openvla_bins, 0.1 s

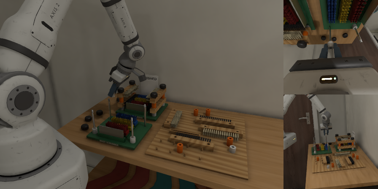R -130 -8 924, -45 75 49, -33 37 -87, 19. Camera 491, -2 -93 -38

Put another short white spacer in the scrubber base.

124 128 130 126 128 129 1
